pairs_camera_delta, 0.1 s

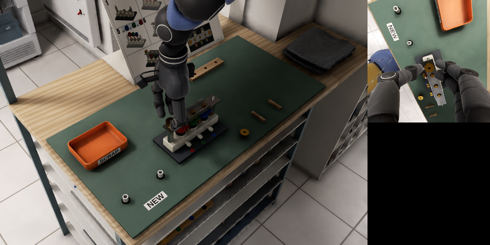R -32 -14 908, -5 66 75, -37 -71 60, 28, tips 0 -26 176, 15 24 178, -15 25 178. Base. Camera 785, 4 -69 -72

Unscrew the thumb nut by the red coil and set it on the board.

position x=-2 y=+1 z=+0 rotation rx=-0.8 ry=+17.7 rz=+18.1 grip=-1 thumb thumb_x=+0 thumb_y=+0 thumb_z=+0 index index_x=+0 index_y=+0 index_z=+0 middle middle_x=+0 middle_y=+0 middle_z=+0 | base forward=+0 left=+0 turn_left=+0.0
